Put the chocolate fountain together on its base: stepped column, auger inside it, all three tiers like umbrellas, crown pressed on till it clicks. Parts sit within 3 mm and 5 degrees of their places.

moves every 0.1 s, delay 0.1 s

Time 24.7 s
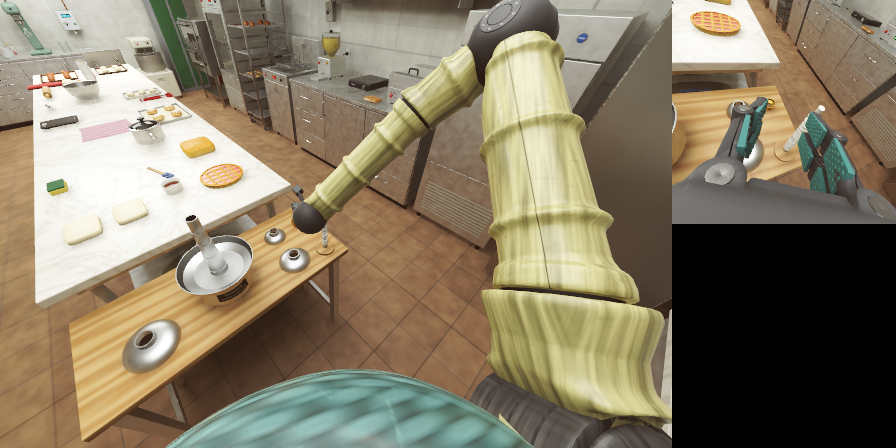C544 R478636410486556581599500517052e568516364

R528503513501511500500
R518502508500507500500
R508501503500504500500
R502500501
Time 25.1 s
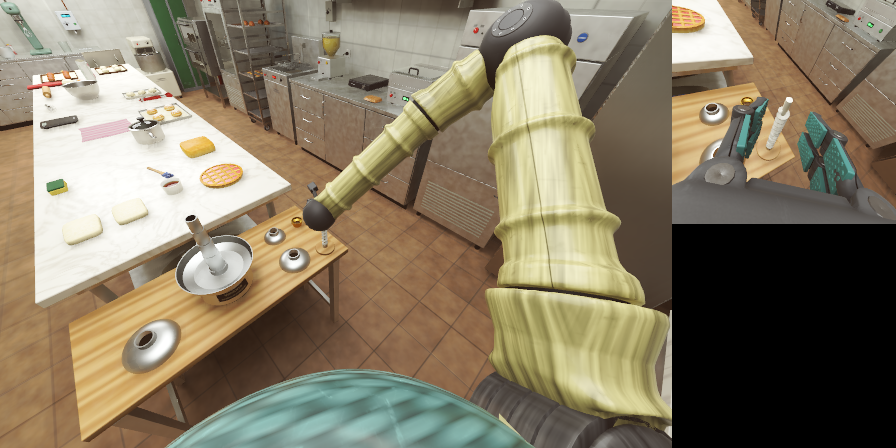C544 R489637414497556583600500503052e573517364

hold
hold
hold
hold
R500502507
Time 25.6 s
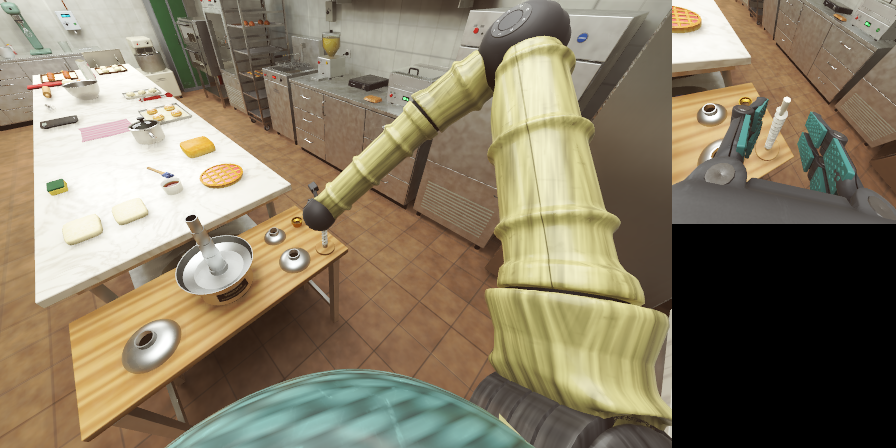C544 R489637414498556583600500503052e573517364

R500505516
R500507522
R500507524
R500505521
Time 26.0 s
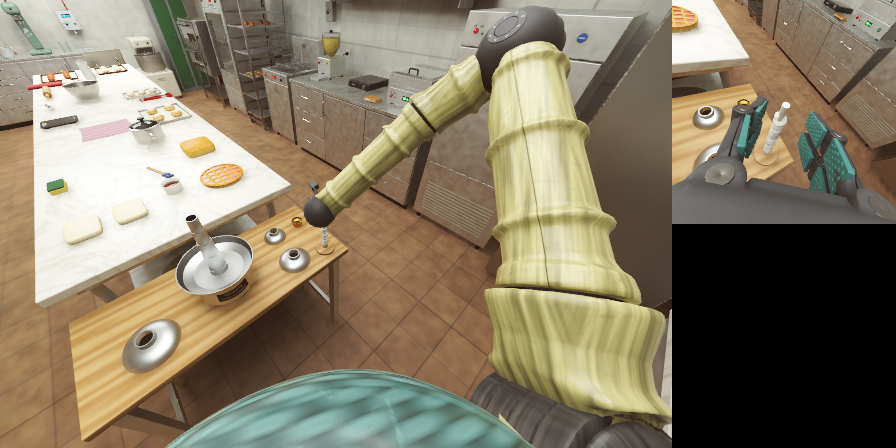C544 R489639420498556583600500502052e573520365

R500502518
R499500517e497500501
R499499516
R499499512
